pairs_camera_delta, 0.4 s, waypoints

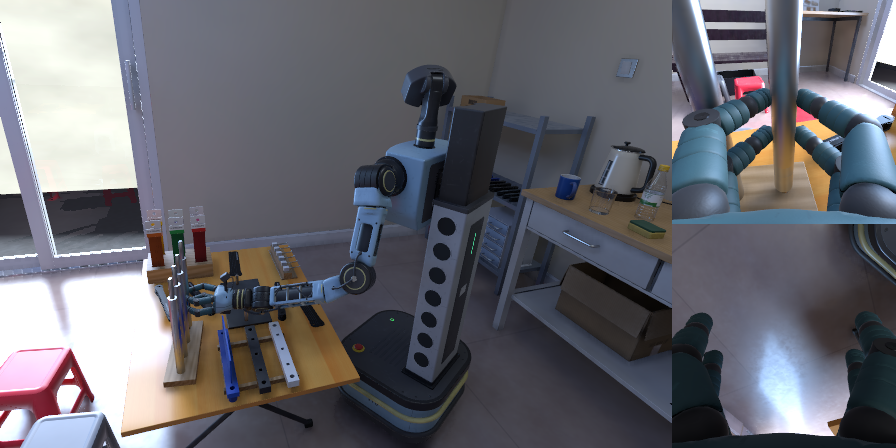R 167 -26 1872, -6 91 40, -13 39 -91, 112, tips 19 -66 131, 19 66 131, -19 66 131, -19 -66 131. L -441 224 1199, -99 -2 -11, -9 -41 91, 15, tips 19 15 130, 19 -16 130, -19 -16 131, -19 16 130. Base. Camera 1303, 6 -91 -40

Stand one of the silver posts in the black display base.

R: position x=+0 y=+0 z=+0 rotation rx=-0.1 ry=+0.0 rz=+0.1 | L: position x=+16 y=-45 z=+9 rotation rx=-0.4 ry=+4.1 rz=+2.0 grip=-15 thumb thumb_x=+0 thumb_y=-20 thumb_z=-10 index index_x=+0 index_y=+32 index_z=-19 middle middle_x=+0 middle_y=+32 middle_z=-19 ring ring_x=+0 ring_y=-31 ring_z=-18 | base forward=+0 left=+0 turn_left=+0.0
